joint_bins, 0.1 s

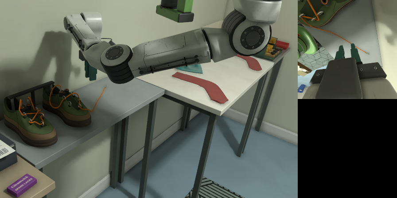R joints -59 66 69 70 -60 -100 -98, 861 221 130, 0 0 -100, 100 7 0, 24. Torso joints 450. Camera -203 718 664, 70 -54 -47, -56 -82 10

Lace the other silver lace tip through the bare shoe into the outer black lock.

142 126 122 116 134 130 99 64 128
